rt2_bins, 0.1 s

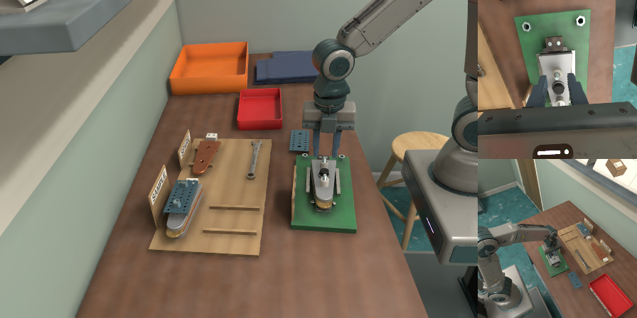R 419 59 96, 1 0 -100, -100 9 -1, 31. Base. Camera 525 822 617, 11 -81 -58, -99 -8 -7

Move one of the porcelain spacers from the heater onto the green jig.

0 128 128 121 128 128 128 182 128 128 128
